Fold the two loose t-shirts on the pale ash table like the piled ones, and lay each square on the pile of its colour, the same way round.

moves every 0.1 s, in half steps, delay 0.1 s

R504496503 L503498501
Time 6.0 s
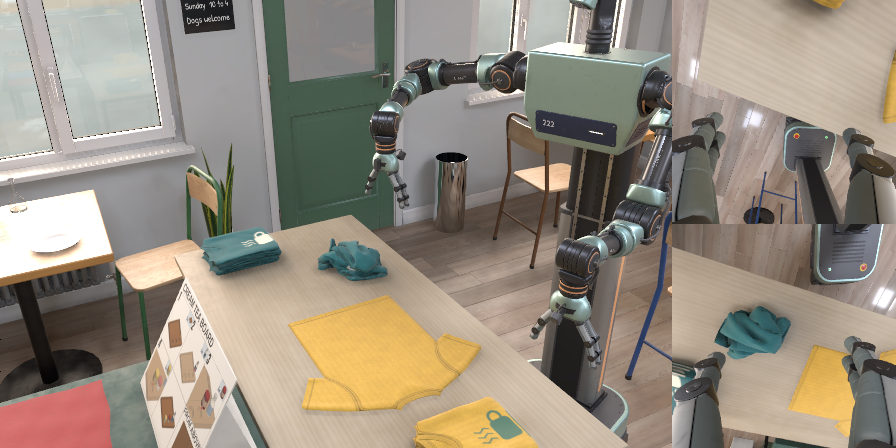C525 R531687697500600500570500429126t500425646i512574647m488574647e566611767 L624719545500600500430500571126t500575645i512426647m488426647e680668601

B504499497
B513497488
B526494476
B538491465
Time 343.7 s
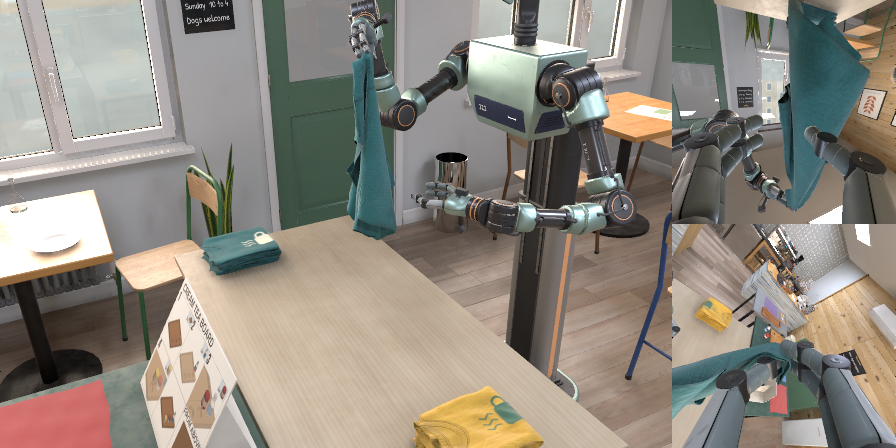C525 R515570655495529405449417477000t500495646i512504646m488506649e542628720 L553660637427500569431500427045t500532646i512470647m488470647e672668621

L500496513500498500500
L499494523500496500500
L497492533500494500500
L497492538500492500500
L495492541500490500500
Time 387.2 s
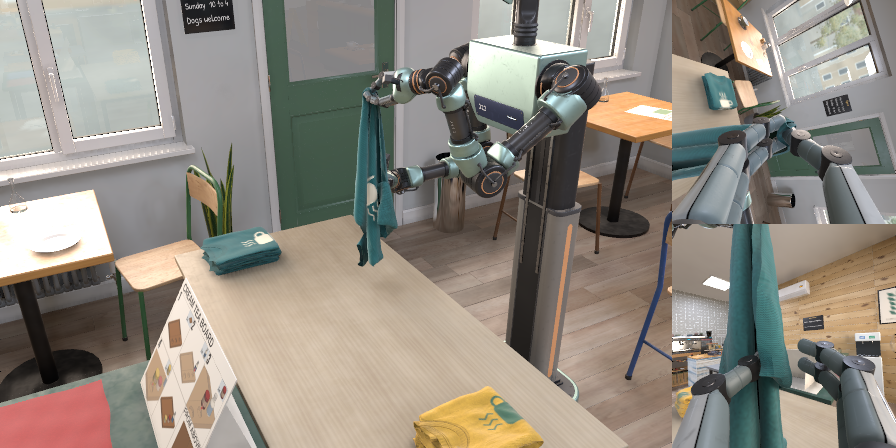C525 R517668684454466418413500549032t500475646i512524647m488524647e616677765 L520597660430529565510413549000t500505646i512494648m488498646e593650640

R494498510500506500500t500495500i500506500m500506500
R494498510500506500500
Ri500503500
hold
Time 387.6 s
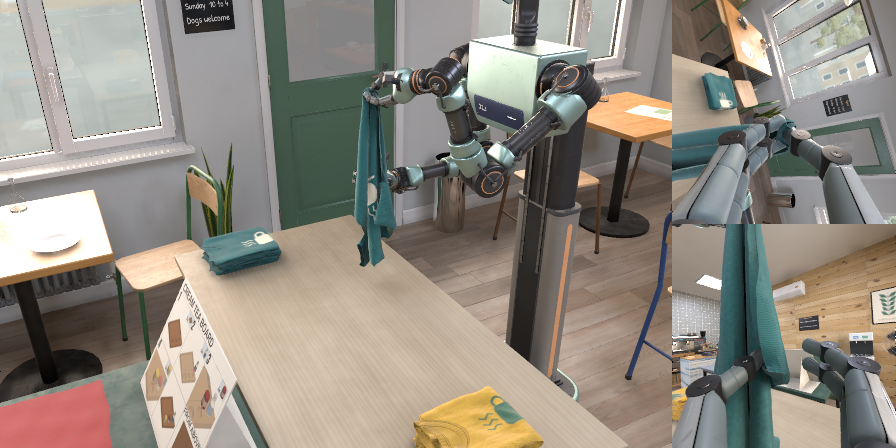C525 R516668686451466419414500552042t500470646i512529647m488529647e616677766 L520597660430529565510413549000t500505646i512494648m488498646e593650640

hold
hold
hold
hold
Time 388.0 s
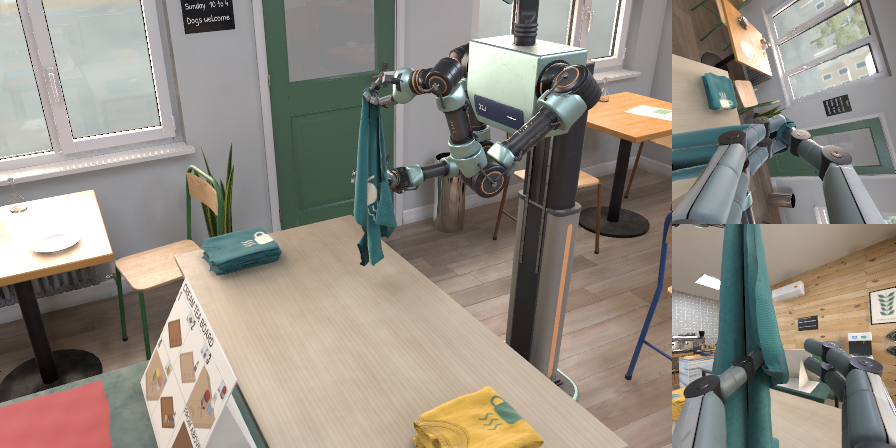C525 R516668686451466420414500552043t500470646i512530647m488530647e617677766 L520597660430529565510413549000t500505646i512494648m488498646e593650640

hold
hold
hold
hold
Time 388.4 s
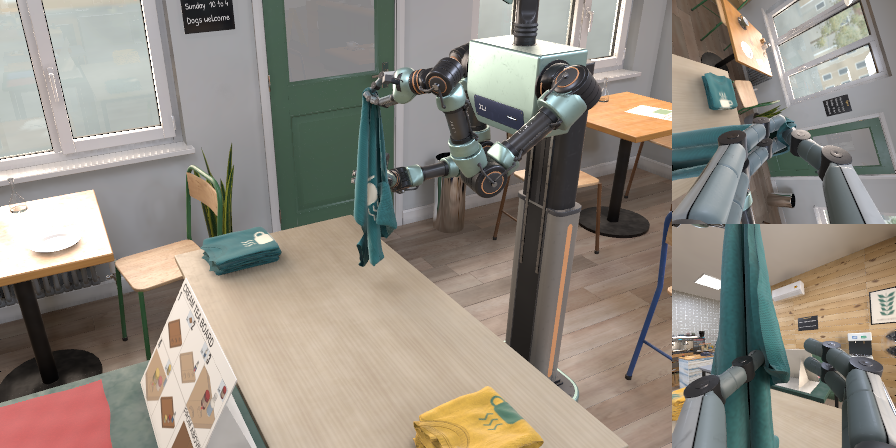C525 R516668686451466420414500552043t500470646i512530647m488530647e617677766 L520597660430529565510413549000t500505646i512494648m488498646e593650640

hold
hold
hold
hold
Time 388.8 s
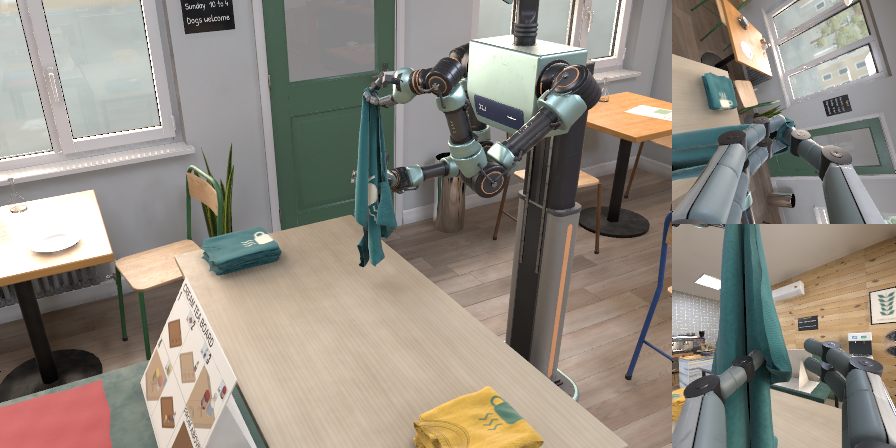C525 R516668686451466420414500552043t500470646i512530647m488530647e616677766 L520597660430529565510413549000t500505646i512494648m488498646e593650640

hold
hold
hold
hold
